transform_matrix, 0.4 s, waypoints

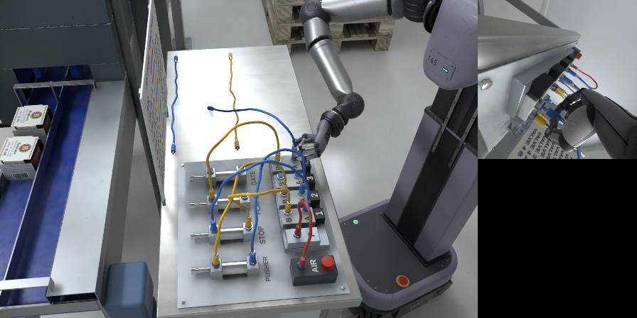R 493 -48 81, 88 -36 -31, 38 93 0, 2, tips 14 28 90, 15 48 92, 5 37 53, -8 37 47. Base. Camera 944 613 893, -29 -62 -73, -91 42 -1
matrix: -0.285 0.376 0.882 0.493 0.113 0.927 -0.359 -0.048 -0.952 -0.003 -0.306 0.081; gripper: 0.002; thumb: 0.014 0.028 0.090; index: 0.015 0.048 0.092; middle: 0.005 0.037 0.053; ring: -0.008 0.037 0.047
base: 0.000 0.000 0.000

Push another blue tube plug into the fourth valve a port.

matrix: -0.285 0.376 0.882 0.493 0.111 0.927 -0.360 -0.050 -0.952 -0.005 -0.306 0.071; gripper: 0.000; thumb: 0.014 0.035 0.087; index: 0.017 0.040 0.087; middle: 0.005 0.038 0.053
